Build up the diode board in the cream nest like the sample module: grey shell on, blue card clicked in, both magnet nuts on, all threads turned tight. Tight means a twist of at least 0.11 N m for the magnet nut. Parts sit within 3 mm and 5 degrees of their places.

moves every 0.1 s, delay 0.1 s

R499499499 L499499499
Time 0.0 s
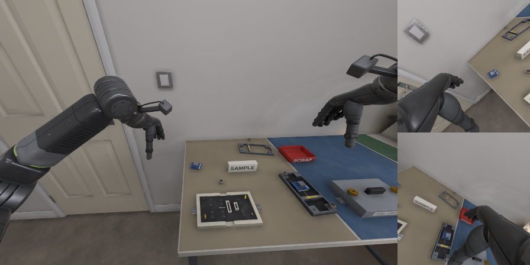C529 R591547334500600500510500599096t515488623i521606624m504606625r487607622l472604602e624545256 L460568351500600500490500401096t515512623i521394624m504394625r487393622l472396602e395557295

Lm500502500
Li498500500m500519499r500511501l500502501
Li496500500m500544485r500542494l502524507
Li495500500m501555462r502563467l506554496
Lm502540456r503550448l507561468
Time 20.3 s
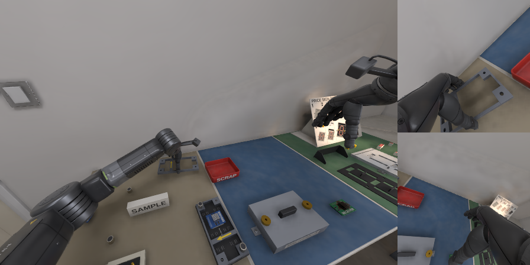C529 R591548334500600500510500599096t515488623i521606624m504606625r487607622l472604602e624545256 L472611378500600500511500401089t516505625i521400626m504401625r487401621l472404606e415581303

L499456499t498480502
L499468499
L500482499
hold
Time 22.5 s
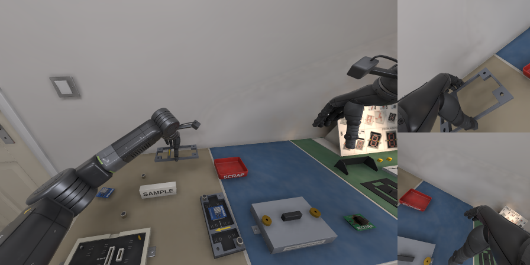C529 R591547334500600500510500599096t515488623i521606624m504606625r487607622l472604602e624545256 L473595378500600500511500401090t515505625i521400626m504401625r487401621l472404606e417572305

B485454562
B487463550
B490473536
B495486519
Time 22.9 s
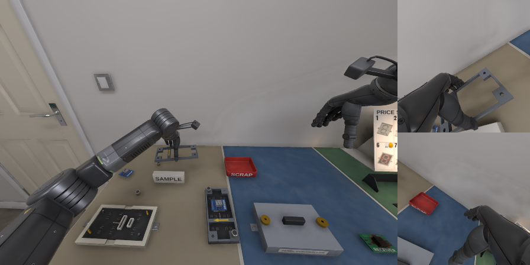C529 R591548334500600500510500599096t515488623i521606624m504606625r487607622l472604602e623545257 L472595378500600500511500401090t515505625i521400626m504401625r487401621l472404606e416572306

hold
hold
hold
hold
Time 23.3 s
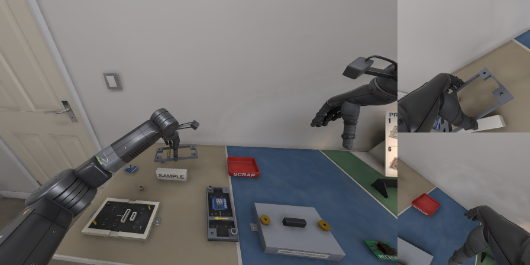C529 R590548334500600500510500599096t515488623i521606624m504606625r487607622l472604602e623544256 L472595378500600499511499401090t515505625i521400626m504401625r487401621l472404606e416572305

hold
hold
hold
hold
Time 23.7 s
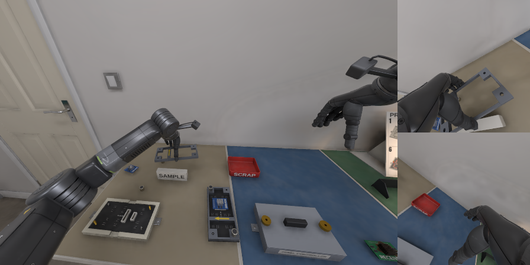C529 R591548334500600500510500599096t515488623i521606624m504606625r487607622l472604602e624545256 L472595378500600500511500401090t515505625i521400626m504401625r487401621l472404606e416572305

hold
Lt498481502i499508502r501505501
L498499497
L495500492500501500500
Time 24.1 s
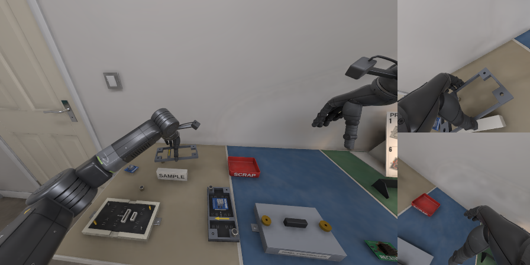C529 R591548334500600500510500599096t515488623i521606624m504606625r487607622l472604602e624545256 L472595378500600500511500401090t515505625i521400626m504401625r487401622l472404606e417572305

L489501485500502500500
L480502473500503500500
L473504463500504500500
L468506455500505500500
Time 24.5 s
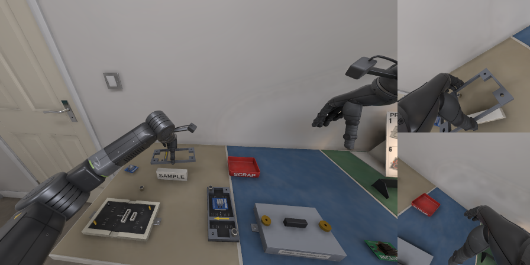C529 R591548334500600500510500599096t515488623i521606624m504606625r487607622l472604602e624545256 L468596372500600500509500400090t515506624i520400626m504401625r488401622l472404606e410574302

L466507452500506500500
L465507450500506500500e452503464
L465507450499506500500
L466506450499506500500
